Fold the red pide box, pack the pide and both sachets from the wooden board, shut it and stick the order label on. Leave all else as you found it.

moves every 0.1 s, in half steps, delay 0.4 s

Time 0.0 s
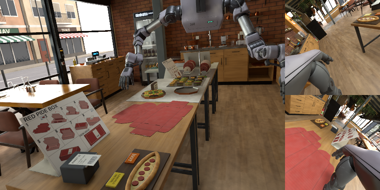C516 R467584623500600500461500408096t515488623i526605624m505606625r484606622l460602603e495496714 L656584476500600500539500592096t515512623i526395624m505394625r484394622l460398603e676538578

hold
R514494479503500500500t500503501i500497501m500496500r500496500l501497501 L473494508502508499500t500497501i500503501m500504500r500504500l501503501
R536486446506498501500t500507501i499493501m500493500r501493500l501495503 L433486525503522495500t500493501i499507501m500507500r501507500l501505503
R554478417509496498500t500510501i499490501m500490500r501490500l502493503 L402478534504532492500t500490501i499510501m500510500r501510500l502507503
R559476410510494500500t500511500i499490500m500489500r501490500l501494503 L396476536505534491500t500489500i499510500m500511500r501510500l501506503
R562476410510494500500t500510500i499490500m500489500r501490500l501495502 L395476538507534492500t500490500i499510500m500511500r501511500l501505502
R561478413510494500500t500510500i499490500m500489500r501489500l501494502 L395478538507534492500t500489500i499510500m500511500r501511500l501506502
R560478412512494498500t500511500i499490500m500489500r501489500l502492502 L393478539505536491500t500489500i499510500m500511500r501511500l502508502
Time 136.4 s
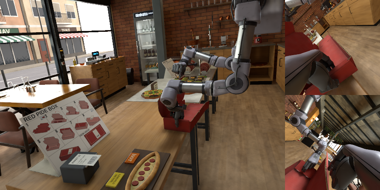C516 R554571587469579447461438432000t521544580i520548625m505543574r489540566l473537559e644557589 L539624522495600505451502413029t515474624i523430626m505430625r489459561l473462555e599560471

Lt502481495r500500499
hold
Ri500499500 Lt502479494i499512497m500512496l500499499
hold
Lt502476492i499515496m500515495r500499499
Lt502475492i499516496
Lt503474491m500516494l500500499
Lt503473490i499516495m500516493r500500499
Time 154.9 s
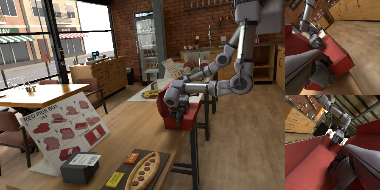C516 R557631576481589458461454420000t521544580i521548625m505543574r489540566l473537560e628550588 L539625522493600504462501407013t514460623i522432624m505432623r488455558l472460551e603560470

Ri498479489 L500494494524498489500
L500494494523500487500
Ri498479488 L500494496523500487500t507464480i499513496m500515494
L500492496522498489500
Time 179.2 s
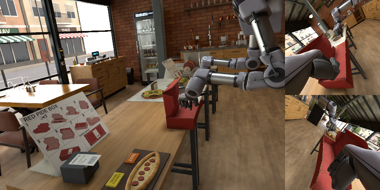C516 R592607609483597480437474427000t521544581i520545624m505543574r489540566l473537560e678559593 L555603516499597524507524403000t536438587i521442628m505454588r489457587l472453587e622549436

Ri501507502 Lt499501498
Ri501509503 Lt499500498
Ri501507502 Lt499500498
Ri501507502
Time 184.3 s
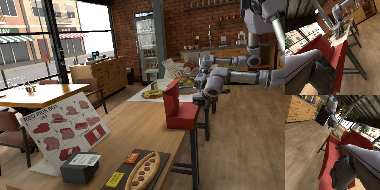C516 R600608613492599486441484421030t521544580i529635606m505543574r489540566l473537560e690558611 L572604517495597524520524405000t522456580i520454624m505456575r489460566l473463559e652554455

R566504521517526482500i500504495 L477508543498514500500
R562506520517526484500i500501499 L479510545500514500500
R550512516512522488500 L479514555502514500500
R535520512509516491500 L481520568502514500500
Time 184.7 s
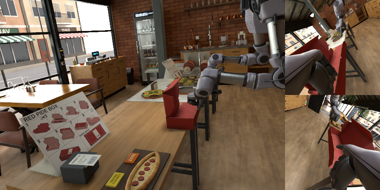C516 R613609618503600498425501434033t521544580i530641600m505543574r489540566l473537560e703555609 L567606525498597525509525404000t522456580i520454624m505456575r489460566l473463559e644559468

R515528508 L483528582504514501500
R506532503503502496500 L485534593506514501500
R502532500 L486544587506510501500
R500526498 L486552573504508501500
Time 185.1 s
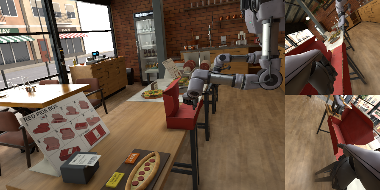C516 R626610622514599507415516450034t521544580i530644596m505543574r489540566l473537560e714551605 L562608535501597525499525403000t522456580i520454624m505456575r489460566l473463559e636561481

R498516498 L487562544
R498506500 L487564518
R500502500 L494556499
L501544494
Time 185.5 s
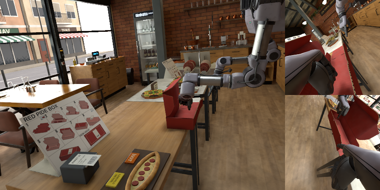C516 R629616623517598509414519453034t521544580i530644597m505543574r489540566l473537560e713552602 L559615553503596528490528405000t522456580i520454624m505456575r489460566l473463559e628560498

L503538494
L501534496
L501528494
L501526494498500502500
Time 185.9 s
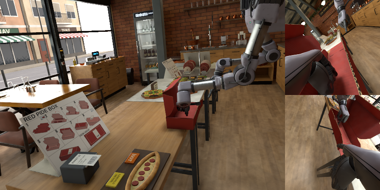C516 R628618623517598509414519453034t521544580i530644597m505543574r489540566l473537560e713552602 L557628559504596529488529405000t522456580i520454624m505456575r489460566l473463559e620558503

Li500498501
L503526496i500497501
hold
Li500497501
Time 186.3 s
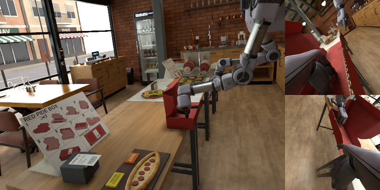C516 R629619623517598509414519453034t521544580i530644597m505543574r489540566l473537560e713552602 L557631558504595530489530405000t522456580i520454624m505456575r489460566l473463559e619558502

R502496502 Li500498501
hold
Li500497501
hold
Li500496501
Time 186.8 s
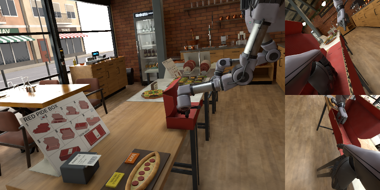C516 R628619623517598509414519453034t521544580i530644597m505543574r489540566l473537560e713552602 L557631558505595530488531406000t522456580i520454624m505456575r489460566l473463559e618558502

hold
R494506497 L505526497i500495502
R484522489 L509524493
R472538485 L513524492
R467550489 Li500497501
R466546497 L515524496
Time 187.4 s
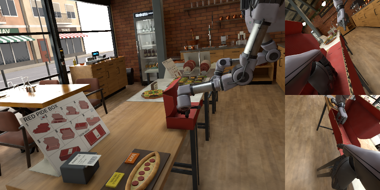C516 R629618623517598509414519453034t521544580i530644597m505543574r489540566l473537560e713552602 L557631558505595530488531406000t521456580i520454624m505456575r489460566l473463559e618558502

R465530506500498500500 Li500499500
R459514514
R457502517500496500500
R455498515500496500500i500500499 Li500496501
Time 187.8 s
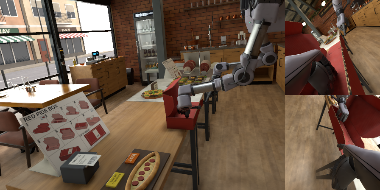C516 R622627621517598509414519452034t521544580i530644597m505543574r489540566l473537560e705556596 L557631558504595530488530405000t522456580i521451625m505456575r489460566l473463559e620559502

R453496513500494500500i500503495 Li500496501
R448498506502492500500
R442498497502486500500i501504494 Li500496501
R440498482500480500500i500502497
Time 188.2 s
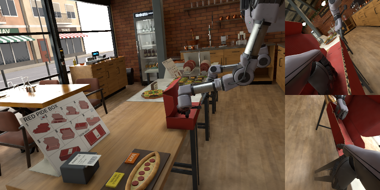C516 R613629623517598509415519451034t521544580i530643598m505543574r489540566l473537560e695559597 L557631558503595530488531405000t522456580i520453624m505456575r489460566l473463559e620559502

R442498470500476500500i500500501
R450498458500472500500i499496506 Li500495501
R464500448500472500500
R483502445500474500500i499495506 Li501494502
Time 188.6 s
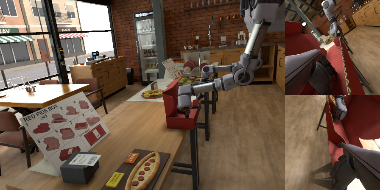C516 R601629624516598511419519444035t521544580i531645594m505543574r489540566l473537560e683561598 L557631558503595530488530405000t522456580i520453624m505456575r489460566l473463559e620559502

R501504443498478500500 Li501493502
R511502459500486500500i500501500
R509502481i501505494 L515524496
R506502499i501508491
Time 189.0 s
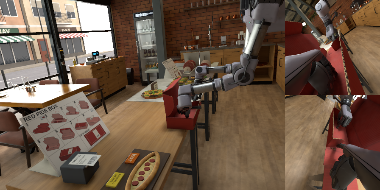C516 R591629615513598514432519429033t521544580i530641599m505543574r489540566l473537560e670561593 L557631558503595530488530405000t522456580i520453624m505456575r489460566l473463559e620559502

R505502509i501505493 Li501493502
R502500527500506500500i501504493
R499496555500512500500
R514488573500518500500i500499501
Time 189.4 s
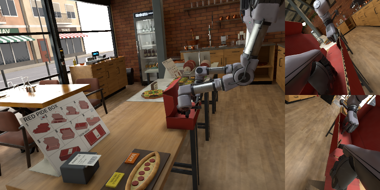C516 R591629608512598515438519424033t521544580i530642599m505543574r489540566l473537560e668561586 L557631558503595530488530405000t522456580i521452625m505456575r489460566l473463559e620559502

R542478580500524500500i500497505
R558472578498514500500
R549468583500492500500i500498504
R517468586500480500500
